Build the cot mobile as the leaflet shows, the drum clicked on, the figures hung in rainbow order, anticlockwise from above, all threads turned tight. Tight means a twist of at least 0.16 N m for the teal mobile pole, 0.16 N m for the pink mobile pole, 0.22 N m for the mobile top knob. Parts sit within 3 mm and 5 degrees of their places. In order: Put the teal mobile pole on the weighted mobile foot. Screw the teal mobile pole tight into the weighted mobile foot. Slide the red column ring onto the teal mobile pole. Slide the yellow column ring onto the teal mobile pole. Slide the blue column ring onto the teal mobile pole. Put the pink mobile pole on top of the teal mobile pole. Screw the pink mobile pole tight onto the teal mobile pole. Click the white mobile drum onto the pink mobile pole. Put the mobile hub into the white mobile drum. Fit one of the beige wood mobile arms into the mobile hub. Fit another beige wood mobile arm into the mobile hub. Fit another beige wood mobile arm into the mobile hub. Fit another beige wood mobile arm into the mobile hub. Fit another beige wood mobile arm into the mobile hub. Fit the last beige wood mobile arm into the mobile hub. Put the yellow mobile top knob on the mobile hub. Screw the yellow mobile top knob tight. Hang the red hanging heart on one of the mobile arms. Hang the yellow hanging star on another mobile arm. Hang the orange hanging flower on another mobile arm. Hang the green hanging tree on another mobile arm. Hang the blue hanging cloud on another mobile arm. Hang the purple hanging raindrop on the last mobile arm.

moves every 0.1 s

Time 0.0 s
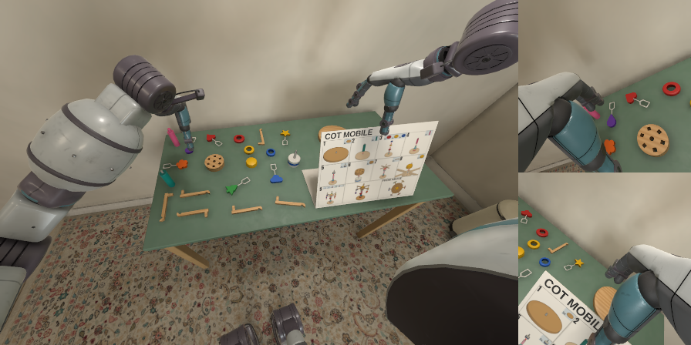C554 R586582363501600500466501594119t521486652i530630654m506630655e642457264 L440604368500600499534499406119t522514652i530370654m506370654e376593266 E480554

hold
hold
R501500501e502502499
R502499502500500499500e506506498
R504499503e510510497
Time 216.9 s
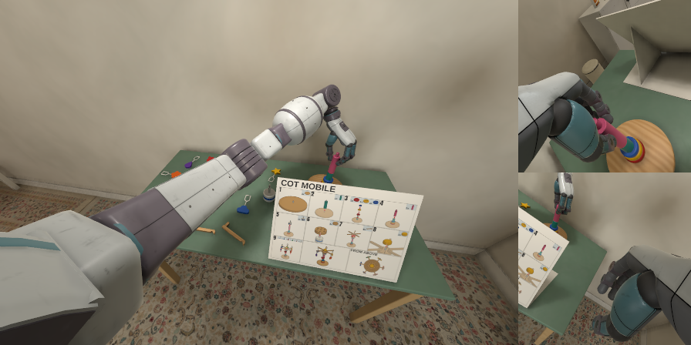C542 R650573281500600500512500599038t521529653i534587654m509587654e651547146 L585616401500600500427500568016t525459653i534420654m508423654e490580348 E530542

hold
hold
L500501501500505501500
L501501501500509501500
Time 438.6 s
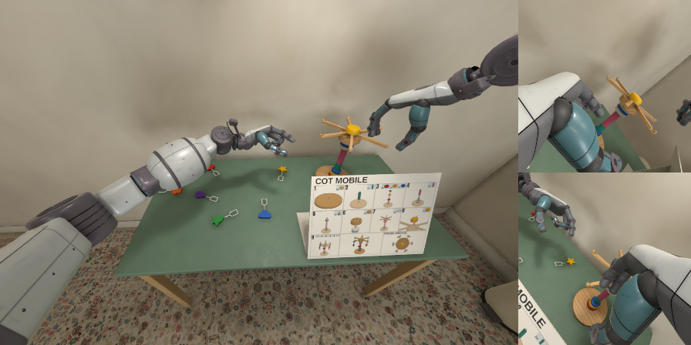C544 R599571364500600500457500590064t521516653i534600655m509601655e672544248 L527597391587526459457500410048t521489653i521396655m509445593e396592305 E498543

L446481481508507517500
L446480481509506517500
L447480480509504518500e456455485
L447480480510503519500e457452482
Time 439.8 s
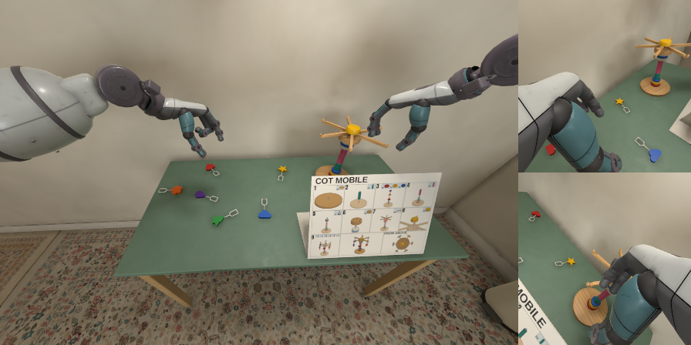C544 R599571364500600500457501590064t521516653i534600655m509601655e671544248 L461579367536592483458500409048t521489653i521396655m509445593e349544275 E498543

L450482479510496522500e480478466
L451484479509496522500e483482468
L453483480509496521500e487485472
R500502500500500500500 L461488484507496518500e490490478
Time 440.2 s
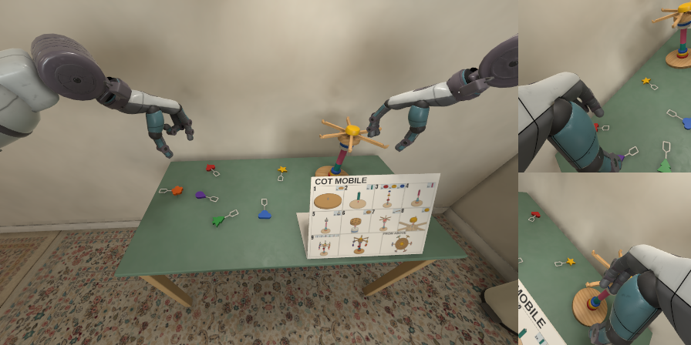C544 R599572364500600500457500590064t521516653i534600655m509601655e672543249 L440573359510599497463501407048t521489653i521396655m509445593e341537262 E498543

R500501500 L473492489504497513500e494494486
L485494495502499508500e497495493
hold
hold
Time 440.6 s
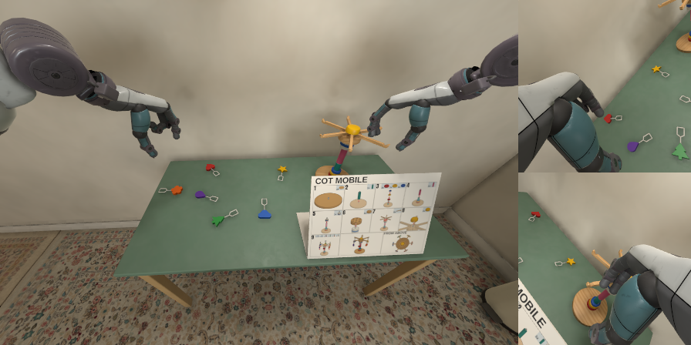C544 R599571364500600500457500590064t521516653i534600655m509601655e672544248 L434571357500600500465500406048t521489653i521396655m509445593e339535257 E498543

L500500500
hold
hold
hold
L501500500
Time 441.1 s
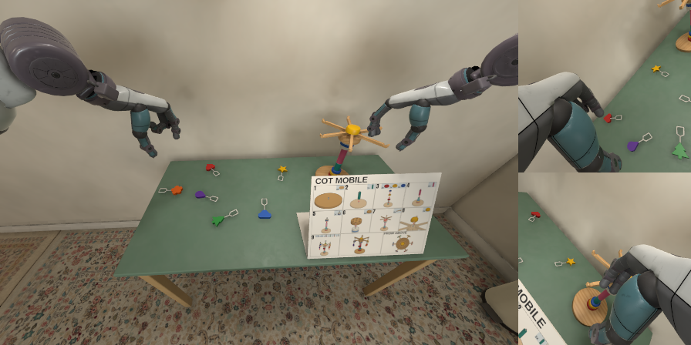C544 R599571364500600500457500590064t521516653i534600655m509601655e672544248 L434571357500600500465500406048t521489653i521396655m509445593e339535257 E498543

hold
hold
hold
B499502498
B498506491
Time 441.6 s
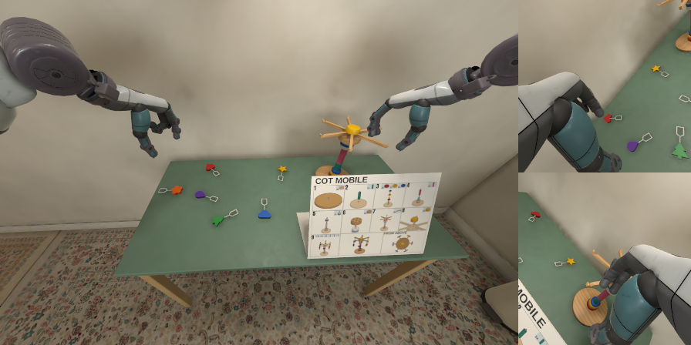C544 R599571364500600500457500590064t521516653i534600655m509601655e671544248 L434571357500600500465500406048t521489653i521396655m509445593e339535257 E498543

L500500500 B496513481
B493521470
B491528461
B490532454
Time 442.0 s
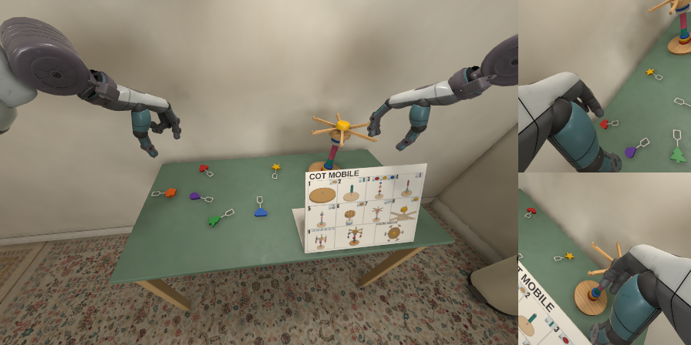C544 R599572364500600500457500590064t521516653i534600655m509601655e671544248 L435571357500600500465500406048t521489653i521396655m509445593e339535257 E498543

B490535450
B489537448
B489537448
B489535450
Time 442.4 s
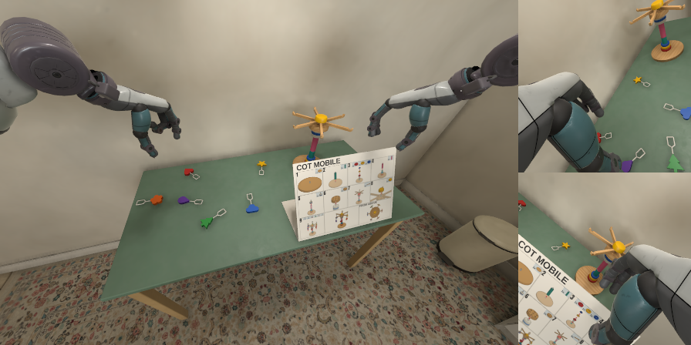C544 R599571364500600500457500590064t521516653i534600655m509601655e671544248 L435571357500600500465500406048t521489653i521395655m509445593e339535257 E498543

B491531455
B492527462
B494521470
B495513480
